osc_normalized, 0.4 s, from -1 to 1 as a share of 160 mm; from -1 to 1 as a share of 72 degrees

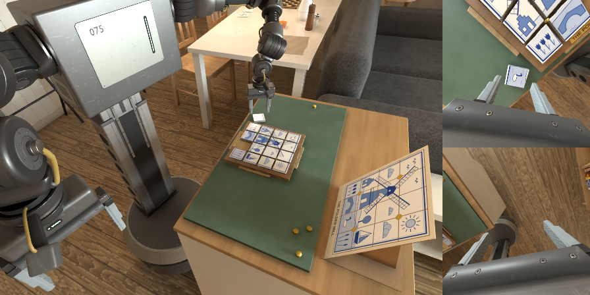R 498 -359 353, 0 0 -100, 0 -100 0, 110. L 282 432 64, 0 0 -100, -72 -70 0, 62. Base. Camera 788 -327 724, -51 51 -70, 75 66 -7

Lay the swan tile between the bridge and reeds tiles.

[0.000, 0.000, 0.000, 0.000, 0.000, 0.000, -1.00, -0.002, -0.001, -0.070, 0.000, 0.000, 0.000, -0.12, 0.000, 0.000, 0.000]
